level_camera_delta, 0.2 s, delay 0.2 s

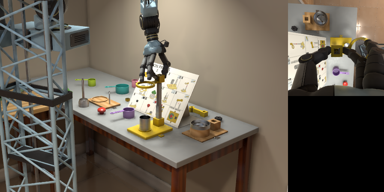R 84 560 1985, 21 92 -33, -78 -5 -62, 28, tips 0 -25 174, 30 94 177, 0 27 177, -30 95 177. Base. Camera 851, 0 32 95, 100 -1 0

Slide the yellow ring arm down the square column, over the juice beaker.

R500508500500500500485t500537480i500500500m500440461r500500500
